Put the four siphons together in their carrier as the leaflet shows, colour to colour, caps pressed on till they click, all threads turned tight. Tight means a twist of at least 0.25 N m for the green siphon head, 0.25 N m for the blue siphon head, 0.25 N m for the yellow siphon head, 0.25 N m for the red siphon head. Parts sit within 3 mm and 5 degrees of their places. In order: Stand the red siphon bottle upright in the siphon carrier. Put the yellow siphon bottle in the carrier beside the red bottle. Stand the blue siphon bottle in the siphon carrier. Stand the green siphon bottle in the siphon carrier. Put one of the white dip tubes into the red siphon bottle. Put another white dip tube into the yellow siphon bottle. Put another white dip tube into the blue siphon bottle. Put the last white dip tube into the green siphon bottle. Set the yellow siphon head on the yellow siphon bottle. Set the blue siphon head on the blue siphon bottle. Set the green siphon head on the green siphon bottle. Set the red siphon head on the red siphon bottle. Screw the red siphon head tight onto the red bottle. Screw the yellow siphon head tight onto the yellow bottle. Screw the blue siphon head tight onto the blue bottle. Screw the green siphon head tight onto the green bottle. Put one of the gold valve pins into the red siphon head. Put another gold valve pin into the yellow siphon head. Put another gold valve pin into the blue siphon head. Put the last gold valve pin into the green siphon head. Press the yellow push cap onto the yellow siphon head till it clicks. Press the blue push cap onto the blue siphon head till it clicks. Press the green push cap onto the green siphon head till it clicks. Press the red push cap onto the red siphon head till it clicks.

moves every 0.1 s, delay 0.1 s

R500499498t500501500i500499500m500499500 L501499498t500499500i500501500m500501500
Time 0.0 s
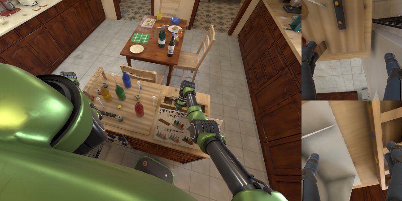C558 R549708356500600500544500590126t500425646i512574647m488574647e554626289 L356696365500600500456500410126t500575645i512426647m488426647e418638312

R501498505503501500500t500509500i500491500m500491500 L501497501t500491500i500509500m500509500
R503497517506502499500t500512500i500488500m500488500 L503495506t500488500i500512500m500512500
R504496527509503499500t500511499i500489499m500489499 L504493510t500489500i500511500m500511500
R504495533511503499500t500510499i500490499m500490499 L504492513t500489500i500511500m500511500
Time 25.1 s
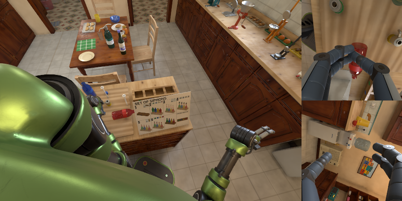C558 R648660294594524525512410541079t500451646i512548647m488548647e551657219 L411686342500600497475503597000t500502644i512496646m488496646e460656258

Li500501500
hold
Li500501499m500501499
Lt500499500i500501499
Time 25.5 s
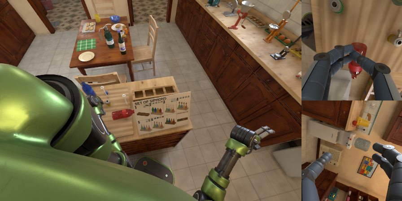C558 R648660294594524525512410541079t500451646i512548647m488548647e551657219 L411686342500600497475503597000t500504644i512495646m488495646e460656258

L496498497499502502500t500506502i500494501m500494501
L491495494498504505500t500527504i500474503m500474503
L485494491496508509500t500543502i500460502m500459502
L480495488495512512500t500541499i500460499
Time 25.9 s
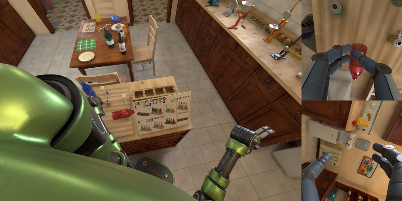C558 R648660294594524525512410541079t500451646i512548647m488548647e551657219 L410686341498600496477503597008t500512646i512488648m488487647e460657258

L477496487493515514500t500527498m500474498
L475497486493516515500t500512498
L474497487492517516500
L474497488492518516500
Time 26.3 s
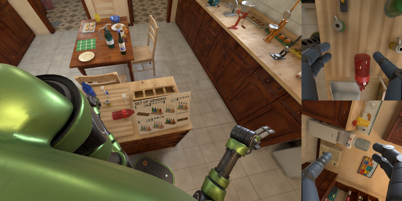C558 R648660294594524525512410541079t500451646i512548647m488548647e551657219 L403684338483598491490508599086t500553646i512449647m488450648e460657258

L475496490492519516500i500499500
L476495491491519515500
L477495492491519515500
L478494494491519515500
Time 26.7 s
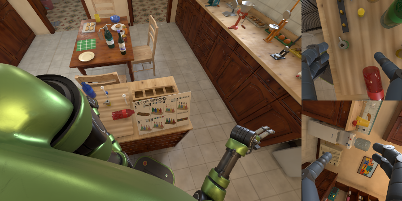C558 R648660294594524525512410541079t500451646i512548647m488548647e551657219 L394683334463592488509517598089t500554646i512448647m488448647e461656258

L479494496492519515500
L480494497492519515500
L482493498491519514500
L483493499491520514500
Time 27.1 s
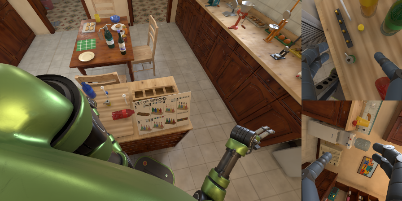C558 R648660294594524525512410541079t500451646i512548647m488548647e551657219 L387681333446584489525529592089t500554646i512447647m488448647e461656257

L484492501491520514500
L485492503491520514500
L486492505491520513500
L487492506491520513500
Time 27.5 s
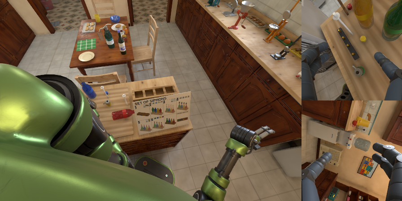C558 R648660294594524525512410541079t500451646i512548647m488548647e551657219 L381679334432573494539543581089t500554646i512447647m488448647e462656257

L489492507491520513500
L490492507492520513500
L492492508492521513500
L493493509491521512500
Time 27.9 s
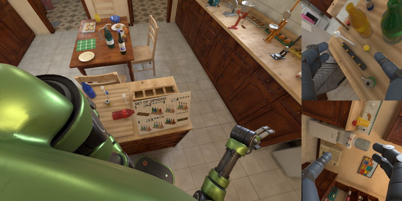C558 R648660294594524525512410541079t500451646i512548647m488548647e551657219 L377676336422562504549557566089t500554646i512447647m488448647e462656257

L495493510491521512500
L496493511491520512500
L497493512491521512500
L499494513491521512500
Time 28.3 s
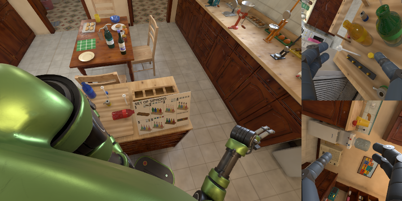C558 R648660294594524525512410541079t500451646i512548647m488548647e551657219 L375673340416552517553570548089t500554646i512447647m488448647e463656256

L500494513491521512500
L502495513491521512500
L503495514491521511500
L505496514491521511500
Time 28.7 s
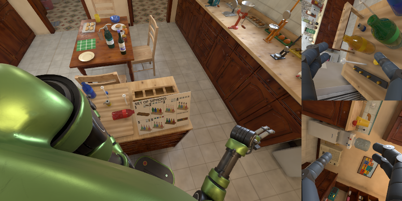C558 R648660294594524525512410541079t500451646i512548647m488548647e551657219 L375671345416543532552581527089t500554646i512447647m488448647e463656256

L506496515491521511500
L507497515491521511500
L508498514491521511500
L509498514491521511500
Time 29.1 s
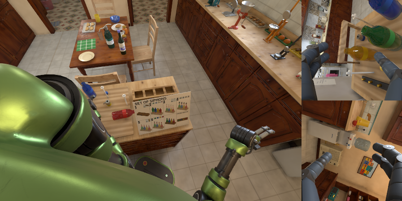C558 R648660294594524525512410541079t500451646i512548647m488548647e551657219 L377670350420537548545589507089t500554646i512447647m488448647e463656255

L511499514491522511500
L512499514492522511500
L513500514492522511500
L514501513492522511500
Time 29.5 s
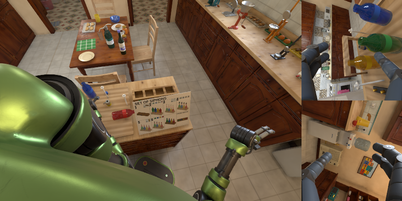C558 R648660294594524525512410541079t500451646i512548647m488548647e551657219 L380670356429533562533594488089t500554646i512447647m488448647e463656255

L515501513491521511500
L516502512491521511500
L517502512491522510500
L518503511492522510500
